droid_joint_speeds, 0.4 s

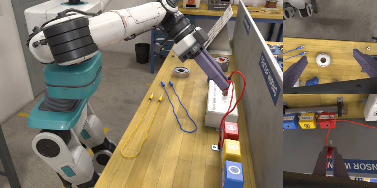R joints 120 56 -106 115 -116 84 -96, 567 -313 253, 67 -27 -69, 40 91 4, 13. L joints 141 64 -114 99 -65 109 -145, 396 367 284, 0 0 -100, 0 100 0, 128. Torso joints 350. Base. Camera 382 -936 548, -6 88 -48, 100 7 0

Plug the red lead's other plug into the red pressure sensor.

[-0.29, 0.11, -0.35, 0.10, -0.83, -0.36, 0.26, 1.00, 0.00, 0.00, 0.00, 0.00, 0.00, 0.00, 0.00, 0.00, 0.000, 0.000, 0.000, 0.000]
